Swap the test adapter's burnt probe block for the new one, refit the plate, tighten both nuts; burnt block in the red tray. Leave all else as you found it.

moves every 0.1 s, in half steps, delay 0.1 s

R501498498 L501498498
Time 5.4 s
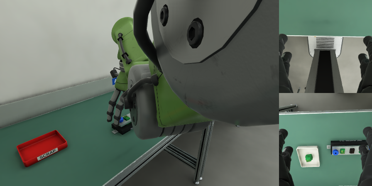C523 R546557418500600500428500430126t518426647i518574647m482574647r482426647e579521353 L490572372500600500572500570126t518574647i518426647m482426647r482574647e506525299

B500496500
B501486501
B502473501
B503461502
R512504509 B504451502
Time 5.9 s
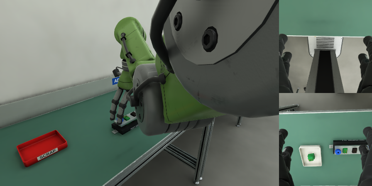C523 R549556421501600500429501430126t518426647i518574647m482574647r482426647e582521357 L493571376501600500571499570126t518574647i518426647m482426647r482574647e509525302

B504446503
B504447502
B504453502
B503461502
B502473502
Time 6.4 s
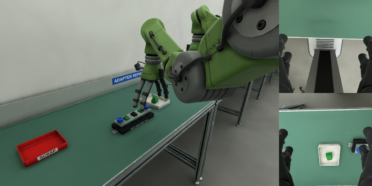C523 R566558442500600499429499430126t518426647i518574647m482574647r482426647e599521377 L510571396500600499571501570126t518574647i518426647m482426647r482574647e526525321

L493500489 B501487501
hold
hold
hold
hold
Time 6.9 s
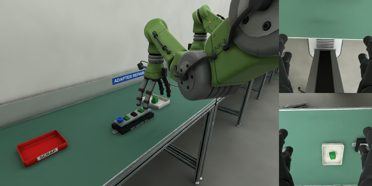C523 R569557445500600500429500429126t518426647i518574647m482574647r482426647e603521382 L513572399500600500571500571126t518574647i518426647m482426647r482574647e531525326

hold
hold
hold
hold
hold
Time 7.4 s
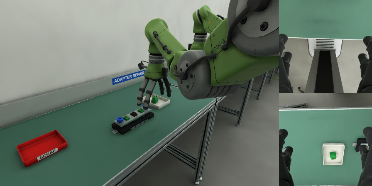C523 R570557446500600500429500429126t518426647i518574647m482574647r482426647e603521382 L514572400500600500571500571126t518574647i518426647m482426647r482574647e531525327

hold
R493502495500506500500t500504500i500496500m500496500r500504500 L496500499t500495500i500505500m500505500r500495500
R486506497500514500500t500510500i500490500m500490500r500510500 L494502500500502500500t500490500i500510500m500510500r500490500
R474512497500526500500t500512500i500488500m500488500r500512500e495506507 L487506501500506500500t500488500i500512500m500512500r500488500
R461520496500538500500t500510500i500489500m500489500r500511500e493504508 L480510503500508500500t500490500i500511500m500511500r500489500
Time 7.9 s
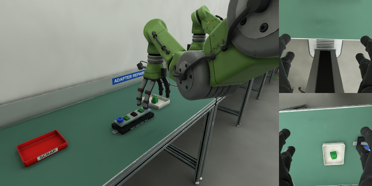C523 R567558446500600500425500434118t518433647i518567647m482567647r482433647e603522383 L513572400500600500571500570117t518567647i518433647m482433647r482567647e530525327

R443528492500552500500t500507500i500489500m500489500r500511500e488512515 L468512505500512500500t500493500i500511500m500511500r500489500e496500505
R431532492502564501500t500505500i500489500m500489500r500511500e490510511 L459516506500514500500t500495500i500511500m500511500r500489500e489502513
R422536491502574501500t500505500i500489500m500489500r500511500 L454518509502516501500t500495500i500511500m500511500r500489500
R419538489501578503500t500506500i500489500m500489500r500511500 L450520509502516501500t500494500i500511500m500511500r500489500
R418538491499578502500t500507500i500489500m500489500r500511500 L447520510500518500500t500493500i500511500m500511500r500489500
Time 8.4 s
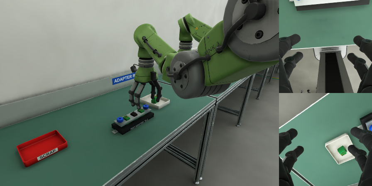C523 R551566444501600500402501481090t518444647i518550647m482550647r482450647e599524387 L504576402500600500579500561090t518556647i518450647m482450647r482550647e528525330

R420538492499578502500t500508500i500489500m500489500r500511500 L445522512500520500500t500492500i500511500m500511500r500489500
R420538492502578501500t500509500i500489500m500489500r500511500 L446522512502520501500t500491500i500512500m500512500r500488500
R419538489502578501500t500509500i500488500m500488500r500512500 L445522510501520503500t500491500i500512500m500512500r500488500
R419538489501578503500t500509500i500488500m500488500r500512500 L445520510501520503500t500491500i500512500m500512500r500488500
R419538489501578503500t500509500i500487500m500487500r500513500 L450520509502518501500t500491500i500512500m500512500r500488500
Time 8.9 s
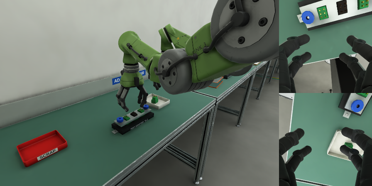C523 R530577442501600500412501548061t518457647i518534647m482534647r482466647e588532394 L489582406500600499589500546060t518543647i518466647m482466647r482534647e523525336

R422536491501576503500t500511500i500487500m500487500r500513500 L454520509502516501500t500488500i500513500m500513500r500487500
R426534492501570503500t500512500i500492500m500492500r500511500 L459518508500514500500t500488500i500511500m500511500r500489500
R439530492501560503500t500513499i500494499m500494499r500506499 L466512507500512500500t500487500i500506500m500506500r500494500
R451524495501550503500t500513499i500496499m500496499r500504499 L475508506502510501500t500487500i500504500m500504500r500496500
R468516495501534503500t500502499i500495499m500495499r500505499 L482506502501508503500t500497499i500506498m500506498r500494498
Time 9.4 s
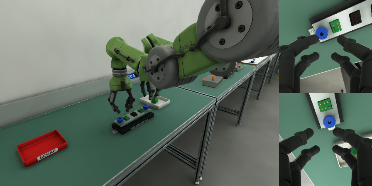C523 R512585440501600500451501587033t518472647i518521647m482521647r482481647e576534399 L479587408501600500594499535031t518527647i518481647m482481647r482519647e517524341

R482508496501520503500t500504499i500488497m500488497r500511497 L490504498t500494498i500512496m500512496r500488496
R492502497499510502500t500503500i500499500m500499500r500500501 Lt500499500i500501500m500501500r500499500
R498498499t500504501r500497501 Lt500493499i500505499m500505499r500495499
Rt500503501 L502498501t500500501i500494502m500494502r500506502
Rt500502499i500497499m500497499r500503498 Lt500499500
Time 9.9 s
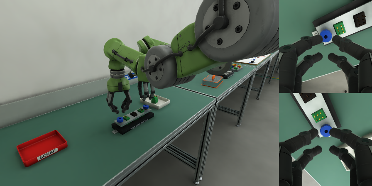C523 R507588440500600500468500595019t518481647i518516646m482516646r482484647e573533400 L476588408500600500595500532014t518517646i518488645m482488645r482512645e516524342

Rt500502500i500501501m500501501r500499500
Rt500501500e500510500
Ri500503501m500503501 L503498497
L503496497
hold
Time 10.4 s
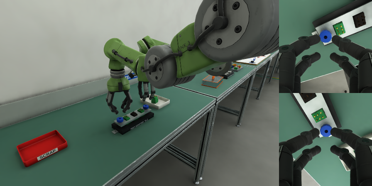C523 R507588440500600500467500595018t518483646i518517647m482517647r482483646e573534400 L476588409500600500595500532019t518518646i518483646m482483646r482517646e516524342

hold
hold
L501504498500508500500
R503500499 L500510500500516500500
R503506499502492501500 L500522500500530500500
R502516501502482501500 L502530501501542498500
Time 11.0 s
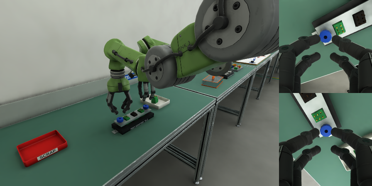C523 R507588440500600500467500594019t518483647i518518647m482518647r482483647e573534400 L476589409500600500596500527019t518518646i518483647m482483647r482517646e516524342

R500530500500468500500 L502534501500548500500
R502542501500458500500 L500534500500544500500
R502544501500464500500 L500532500500530500500
R503538499500478500500t500503500i500497500m500497500r500503500 L500526500502516501500t500498500i500503500m500503500r500497500
R500526500501490503500t500505500i500495500m500495500r500505500 L503522499t500496500i500505500m500505500r500495500
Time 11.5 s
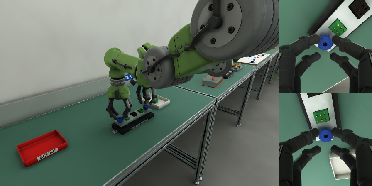C523 R507596440501600500444500583019t518483647i518518647m482518647r482483647e573534400 L476597409500600500600499492019t518518646i518483647m482483647r482517646e515524343

R503522499i500495500m500495500 L503518499
Rt500505500i500495500m500495500r500505500 L503510499500500500500t500496500i500505500m500505500r500495500
R503504499500500500500t500501499i500497499m500497499r500502499 Lt500497501i500504500m500504500r500496500
Rt500506497i500490496m500490496r500509496 Lt500499500i500504499m500504499r500497499
Rt500508497i500488495m500488495r500511495 Lt500495497i500510495m500510495r500491495
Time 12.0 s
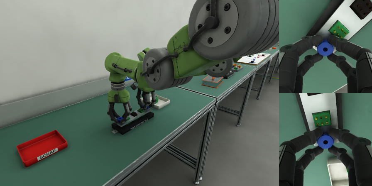C523 R507601440500600500440500580008t518488647i518512647m482512647r482488647e573535400 L476601409500600500599500489008t518512646i518488647m482488647r482511647e515525344

Rt500507498i500490496m500491496r500509497 Lt500493496i500513493m500513493r500487493
Rt500507498i500490496m500492497r500510497 Lm500512494r500488495
R503496497t500507497i500488495m500490496r500511496 Lt500493497i500514494m500512495r500487495
R505496498r500511495 Lt500492497i500515494m500513494r500486494
Lt500491496i500517492m500515493r500484492
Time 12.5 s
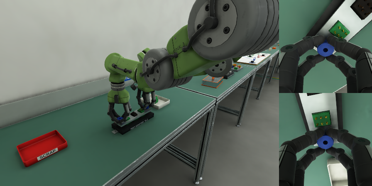C523 R507601440500600500440500580002t519491645i518510646m482508645r482492645e574535400 L476601409500600500599500489003t519509645i518491645m482493645r482508645e515525344

Rt499507496i500486493m500489494r500512494 Lt500491496i500518492m500516493r500483492
Rt499509496i500484493m500487494r500514494 Li500517492m500515493
Rt499510495i500482491m500485492r500515492 Lt499494498i500514494m500512495r500486494
R503496499500488500500 L503496497500488500500t499496498i500511495m500509496r500489495
R503496499500464500500 L503496497500464500500
R503494499500432500500m500486493r500514493 L503498497500434500500
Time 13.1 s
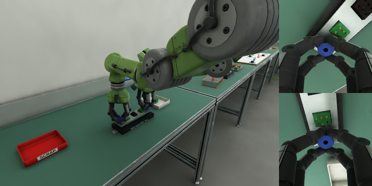C523 R507601440500600500440500580001t519493645i518510646m482507645r482493645e574535400 L476601409500600500599500490000t519508645i518492645m482494645r482508645e515525344

R503494499500402500500 L503498497500404500500
R503494499500384500500 L503496497500386500500
R504494500500376500500 L503496497500378500500t500493497i500513494m500512494r500487494
R504494500502374501500 L503496499500376500500t500492497i500515493m500514493r500485493
R504494500502374501500 L503496499500376500500t499490496i500516492m500515492r500483492
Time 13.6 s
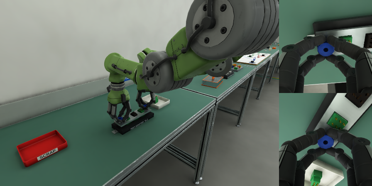C523 R507601440500600500400500507001t519493645i518510646m482506644r482494644e574534400 L476601409501600500573500568001t519509645i518492645m482493645r482508645e515527343

R503494499501374498500 L503496499499376502500t499491496
R503494499501372498500 L503496499499376502500r500484492
R504494500500374500500 L503496499499376502500
R504494500500374500500 L503496499500376500500
R504494500500374500500 L503496499500376500500
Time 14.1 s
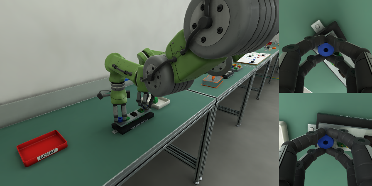C523 R507601440500600500440500420000t519493645i518510646m482506644r482494644e573534400 L476601409500600500484500599000t519508645i518493645m482493645r482508645e515529343

R504494500502374501500 L503496499500376500500
R504494500502374501500 L503496499500378500500
R504494500502374501500 L501496498500378500500
R504494500500374500500 L501496498498376499500
R504494500501374498500 L501496498498376499500
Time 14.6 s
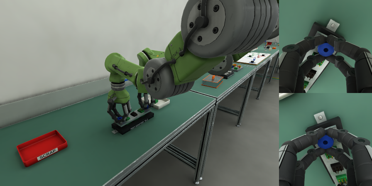C523 R507601440500600500553500415000t519493645i518509645m482506644r482493644e574533400 L476601409500600500402500521000t519508645i518493645m482493645r482508645e516531343

R504494501503374499500 L503496497500376500500
R504494501502374501500 L503496497500378500500
R504494500500374500500 L501496496500376500500
R502494501500376500500 L501496496498376499500
R503494499500374500500 L503496497498376499500
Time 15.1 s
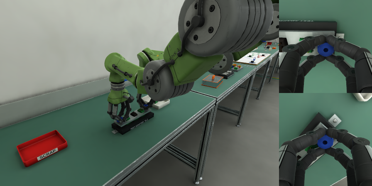C523 R507601440500600500600500509000t519493645i518509645m482505644r482493645e573532400 L476601409500600500436501423000t519508645i518493645m482493645r482507645e515532343

R503494499500374500500 L503496497500376500500
R503494499500374500500 L503496497500376500500
R503494499500376500500 L503496497500376500500
R503494499500388500500 L503496497500390500500
R503494499500412500500 L503496497500414500500
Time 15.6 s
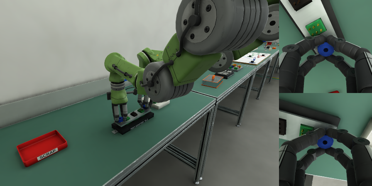C523 R507601440501600500537500593000t519493645i518509645m482505644r482493645e573530400 L476601409500600500539500408000t519508645i518493645m482493645r482507645e515533343

R503494497499444502500t499507496i500485493m500489494r500512494 L503496497500446500500t499493496i500513493m500513493r500486493
R503492497499474502500t499500499i500494497m500498498r500503498 L503494497500474500500t499499499i500504497m500504498r500496497
R503488497500506500500t499493501i500505500m500508501r500493501 L503490497500506500500t499507501i500494501m500493501r500506501
R503484497500536500500t499491502i500508501m500511502r500490502 L503484497500536500500t500509502i500490502m500490502r500510502
R503482497500568500500t499491502i500509501m500512503r500489502 L503482497500568500500t500509502i500490501m500489501r500510501
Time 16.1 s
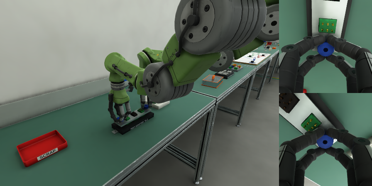C523 R507601440500600500495500600004t519490645i518510646m482507644r482492645e573529400 L476601409500600500572499431003t519510645i518491645m482492645r482509645e515533343

R503488497500600500500 L503488497500598500500t500506501m500491501r500508501
R500494500500618500500t500498501i500502501m500503501r500497501 L503496499500616500500t500502500i500497500m500497500r500503500
R500498500500624500500t500501500 L500500500500622500500t500499500i500500501
R500500500500624500500t500501500i500499500r500501500 L500500500500624500500i500501500r500499500
R500500500500624500500 L501500498500626500500m500501500
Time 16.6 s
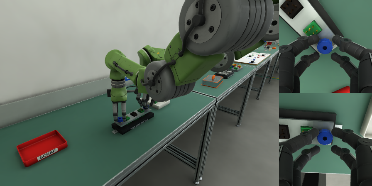C523 R508598440500600500572500570020t518482647i518518647m482518647r482481647e573530400 L476598409500600500497500400021t519519646i518481647m482481646r482519647e516532343

R501498498500624500500 L501498498500626500500
R503498497500626500500 L501496498500626500500
R503498497502626501500 L501496498500624500500
R503498499502624501500 L503498499500624500500
R500498500500624500500 L503500499500624500500
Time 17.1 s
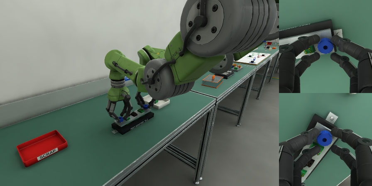C523 R508598440500600500597500478019t518482647i518517647m482518647r482482647e574532400 L476598409500600500414500448019t519517647i518483646m482482646r482518646e515531343

R500498500500624500500 L503498499500624500500
R501500498500624500500 L501498498500626500500
R501498498500624500500 L501498498500626500500
R501498498500624500500 L501498498501624498500
R503498499500624500500 L503498499501624498500
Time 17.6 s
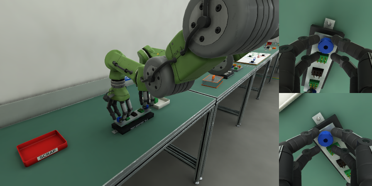C523 R507598440500600500514500401019t518482647i518517647m482518647r482482647e573533400 L476598409500600500422500562019t519517647i518483646m482482646r482518646e515530343

R503500497500626500500 L501498498502624501500
R501498498500626500500 L501498498502624501500
R501498498500624500500 L501498498502624501500
R500498500502624501500 L503498499500624500500
R503498499502624501500 L503498499500626500500e499484504
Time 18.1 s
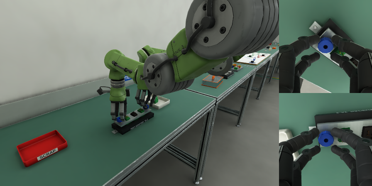C523 R508598440501600500425500434019t518482647i518517647m482518647r482482647e573533400 L476598409500600500508500600019t519517647i518483646m482482646r482518646e515528343

R503498499499624502500 L503498499500626500500
R501500498499624502500e499508502 L501500498502624501500e499488504
R501504498500626500500 L501504498502624501500
R501508498500612500500t500506500i500495500m500494500r500506500 L501506498500610500500t500495500i500505500m500504500r500495500
R500508500500588500500 L501508498500588500500
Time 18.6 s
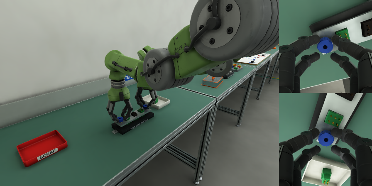C523 R508599440500600500412500547019t518482647i518517647m482518647r482482647e573535400 L476599409500600500596500527019t519517647i518483646m482482646r482518646e515525343

R503510499500556500500t500506500i500495500m500494500 L503508499500556500500t500495500m500505500r500495500
R503502499502526501500t500502499i500499499m500498499r500502499 L503504499500526500500t500496500i500505500m500505500r500495500
R503500499t500506497i500493497m500492497r500507497 L503500499m500505500r500496500
Rt500508496i500489495m500489495r500510495 Lt500497499i500505498m500504498r500495498
Rt500506498i500492497m500492497r500507497 Lt500493497i500511495m500511495r500489495
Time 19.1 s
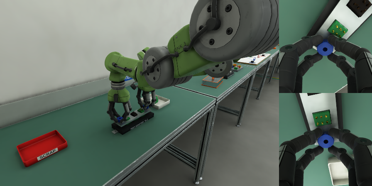C523 R507600440500600500441500581009t519488647i518513646m482511646r482489646e573535400 L476600409500600500598500482006t519511647i518488647m482488647r482511647e515525344

R503498499500486500500t500507497i500490496m500492496r500508497 L501500498500486500500t500488494i500518491m500517492r500483492
R503498499500464500500t500508497i500488495m500491496r500509496 L501498498500464500500t500488494i500519491m500517492r500484492
R503498499500432500500 L503496499500432500500t500488495
R503496499500402500500i500487495m500491496r500509496 L503496499500402500500t499493497i500511495m500509496r500492496
R503496499500384500500t499508497i500486495m500490496r500510496 L503496499500384500500t499493497i500511495m500510496r500491496
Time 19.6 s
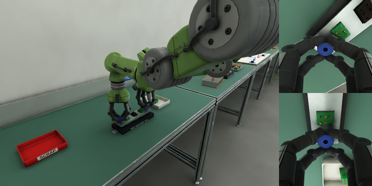C523 R507600440500600500423500564004t519491646i518511646m482507644r482493644e573535400 L476601409500600500600500507000t519507645i518492645m482492645r482507645e515525344

R503498497500378500500t499509496i500485494m500488495r500512495 L503496497499378502500t499492496i500514494m500513494r500487494
R503498497500376500500t499510495i500483492m500487493r500513494 L503496497499376502500t499490495i500516492m500515493r500485493
R503498497500374500500t499510495i500482492m500486493r500514494 L503496497500374500500t499489495i500517492m500516492r500484492
R503498497501376498500t499511495i500481491m500485492r500515493 L503496497500374500500
R505496498501376498500m500485493 L503496497500374500500
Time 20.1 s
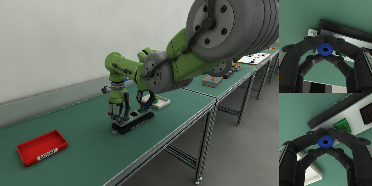C523 R507600440500600500407500464001t519493645i518510646m482506644r482494644e574535400 L476601409500600500542500591000t519507645i518492645m482492645r482507645e515527343

R505496498500376500500 L503496499500376500500
R505496498500374500500 L503496499500376500500
R505496498500374500500t499508496i500484493m500488494r500511494 L503496497499376502500t499490495i500515492m500515493r500486493
R504496500500376500500t499507497i500486494m500490495r500510495 L503496497499376502500
R504496500500376500500t499506497i500487495m500492496r500509496 L503496499500374500500t499491496i500514494m500514494r500486494
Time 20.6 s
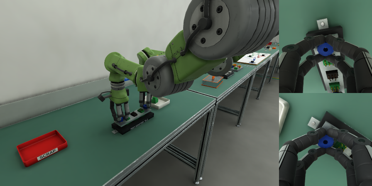C523 R507600440500600500490500400000t520494645i518510645m482505644r482495644e573534400 L476601409500600500438500578000t519507645i518493645m482492645r482507645e516530343

R504496500500376500500t499505498i500488495m500492497r500508497 L501496498500374500500
R504498500502374501500t499505498i500489496m500493497r500506497 L501496498500374500500m500513494
R504498500502376501500t499504498i500490496m500494497r500506497 L503498497500376500500i500513494m500513494r500487494
R504498500500376500500t499504498i500492497m500496498r500504498 L503498497500376500500t499493497i500511495m500511495r500489495
R504498501500376500500t499503499i500494498m500498499r500503499 L503498497500376500500t499494497i500509495m500509496r500491496
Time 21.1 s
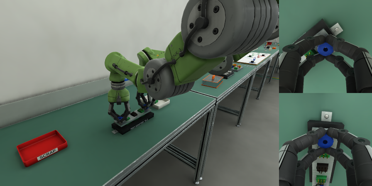C523 R507600440500600500584500446001t520493646i518510646m482505645r482494645e573533400 L476600409500600500402500480000t519507645i518493646m482492645r482507645e516531343

R504498501500374500500t499503499 L503498497500374500500t499495498i500508497m500508497r500492497
R504498501502374501500m500497499r500504499 L503498497500374500500i500507497m500507497r500493497
R502498501500376500500 L503498497501376498500t499496498m500507497
R502498501500376500500t499503499i500494498m500498499r500503499 L503498497501376498500i500507497m500506497r500494497
R502498501500376500500t499502499i500495498m500499499r500502499 L503498499501376498500i500506498r500495498
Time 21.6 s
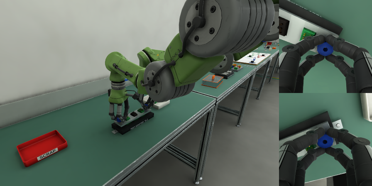C523 R507600440500600500586500551002t520492646i518510646m482506645r482493645e573531400 L476600409500600500474500404000t519508646i518492646m482491646r482508645e516533343

R503498499500374500500i500496499m500501500r500501500 L503498499498374499500t499496499m500506498
R503498499500388500500t499501499i500497499r500501500 L503498497500388500500t499495498i500508496m500508497r500493497
R503498499500412500500 L503498499500412500500t499494498i500509496r500492497
R503498499500444500500t499500500i500497499m500501500r500499500 L503496499500444500500t500497498i500505498m500505498r500496498
R503496499500474500500t499497500i500501499m500505501r500496500 L503494499500474500500t500501500i500500501m500500499r500501500
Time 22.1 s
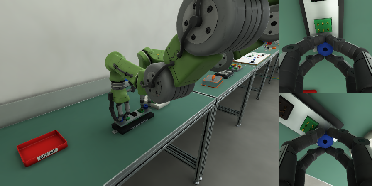C523 R507600440500600500505500600003t520491646i518511647m482507645r482493646e573530400 L476600409500600500566500425000t519508646i518492646m482491646r482507645e516533343

R503492497500506500500t499493501i500505500m500509501r500492501 L503490499500506500500i500499500m500499500
R503488497500536500500t499492500i500507500m500510501r500491501 L503486497500536500500t500502500i500498500m500498500r500502500
R503486497500568500500t499492500i500507500m500508501r500491501 L503486499500568500500t500502500i500498499m500498500r500502500
R503490499500598500500t499496500i500504500 L503490499502598501500t500503500i500498500m500497500r500502500
R501494498500618500500t500499500i500501500m500501500r500498500 L501494498500616500500t499506500i500494500m500494500r500506500
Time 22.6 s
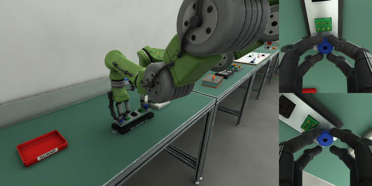C523 R508598440501600500518500598017t519483646i518517646m482516646r482484646e573530400 L476598409500600500556500417005t519510646i518489647m482489646r482510646e516533343

R500498500502624501500 L501498498500624500500t499506500m500495500r500506500
R500500500502624501500 L500498500500624500500r500505501
R500498500500624500500 L501500498500624500500m500498501r500503501
R501498498500624500500 L501498498500624500500t500501501
R501498496500624500500 L501500496500626500500r500501500
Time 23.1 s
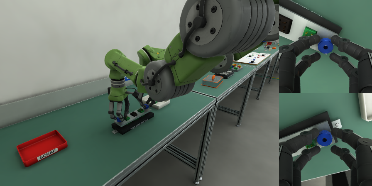C523 R508598440500600500591500542020t519482646i518518646m482517646r482482647e573531400 L476598409500600500465500406017t518516646i518483647m482483646r482516646e516532343

R501498498502626501500 L503498499500626500500
R503498499502626501500 L503498499500624500500
R503498499500624500500 L500498500502624501500
R501500498500624500500 L501500498502626501500e499486502
R501498498500624500500 L501498498500626500500
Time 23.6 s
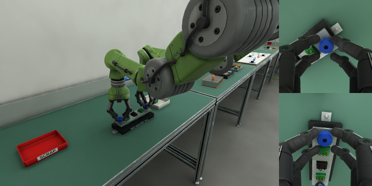C523 R508598440500600500571500430019t519482646i518518646m482517646r482482647e573532400 L476598409500600500400500500018t518517647i518483647m482482647r482517647e515531343

R501498498500624500500 L503498499499624502500
R503500499500626500500 L503500499499624502500
R503498499500626500500 L501498498502624501500
R503498499500624500500 L501498498500624500500
R500498500502624501500 L501498498500624500500
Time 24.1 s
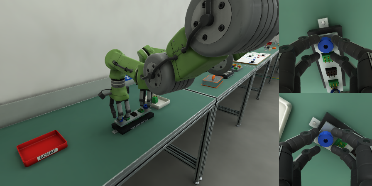C523 R508598440501600500469500405019t519482646i518518646m482517646r482482647e573533400 L476598409500600500455500589018t518517647i518483647m482482647r482517647e515528343

R501500498502624501500 L503498499500624500500
R501498498500624500500 L501498498500624500500
R501498498500626500500 L501498498500626500500
R501498498500626500500 L503500499500626500500
R503500499500624500500 L503500499500626500500
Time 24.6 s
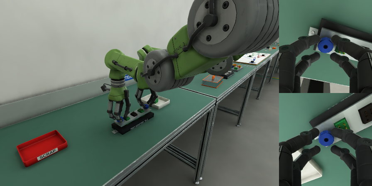C523 R507598440501600500401501484019t519482646i518518646m482517646r482482647e573533400 L476598409500600500559500581018t518517647i518483647m482482647r482517647e515526343

R503504499501624503500e502510501 L501504496500624500500
R503508499502612501500t500504500i500496500m500496500r500505500 L501506498500610500500t500494500i500505500m500506500r500495500
R503512497500588500500 L501510498501586498500
R500506500500556500500t500504500i500495500m500496500r500505500 L501508498501556498500t500494500i500505500m500506500r500495500
R501504498500526500500t500504500i500499500m500495500r500505500 L501504498500526500500t500497500i500505500m500505500r500495500
